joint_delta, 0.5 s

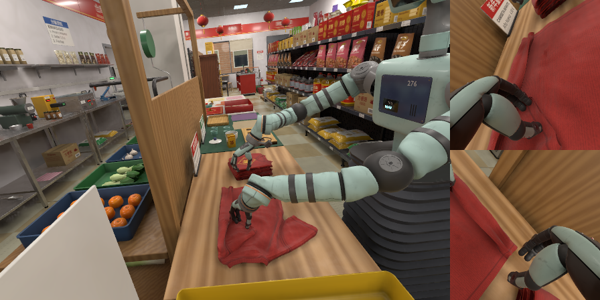R joints 57 32 -48 82 55 -87 78, 602 -123 922, 0 -1 -100, 100 0 0, 29, tips 13 18 104, 17 60 105, 3 61 105. L joints 61 19 -41 38 90 -59 -27, 634 102 839, 0 0 -100, -60 80 0, 29, tips 12 -18 105, 18 -60 105, 4 -60 106. Torso joints 298. Base. Camera 664 670 1333, 0 -93 -37, -99 4 -10

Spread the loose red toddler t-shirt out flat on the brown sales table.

R500500500500500500500499t500500499i500500500m500501500 L498502500504500499502499t500499500i500501500m500501500 B500500500
